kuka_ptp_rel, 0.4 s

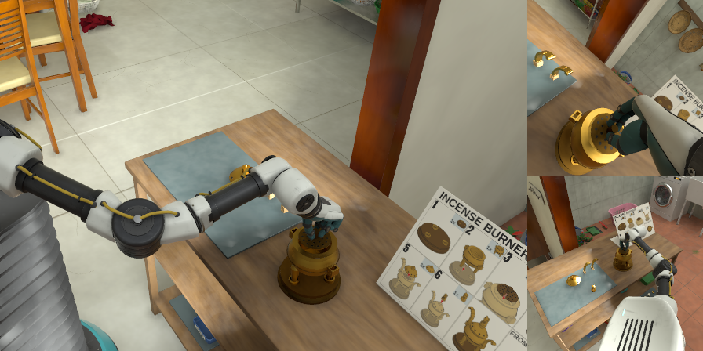R joints 20 71 64 70 -62 -8, 422 -726 173, 0 0 -100, 95 -30 0, 7, tips 15 35 124, 24 58 125, 6 56 125, -10 42 56, -22 42 51. Torso joints 345. Base. Camera -429 -1053 1088, 67 38 -64, 52 -85 5

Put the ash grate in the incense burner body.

PTP_REL {A1 -4.01, A2 1.40, A3 1.39, A4 2.30, A5 4.02, A6 1.05}
GRIP(0.0)
SET_index({index_x 0.0, index_y -0.9, index_z -0.7})
SET_middle({middle_x 0.1, middle_y 1.2, middle_z 0.8})
